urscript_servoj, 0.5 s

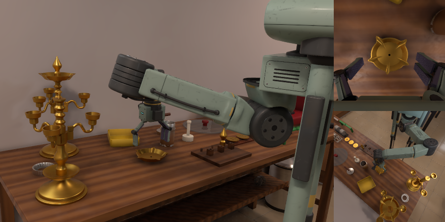R joints -41 107 94 113 76 80 -48, 659 -126 59, 0 1 -100, -40 -92 0, 120. Torso joints 598. Base. Camera 42 813 467, 49 -84 -24, -85 -52 6
servoj([-0.7088, 1.8644, 1.6346, 1.9785, 1.3239, 1.4044, -0.8302])
rq_move(1)
set_torso([0.598])
set_base([0.000, 0.000, 0.0000])

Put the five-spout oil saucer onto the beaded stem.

servoj([-0.7028, 1.8450, 1.6628, 1.9793, 1.3488, 1.3836, -0.8432])
set_base([0.000, 0.000, -0.0001])
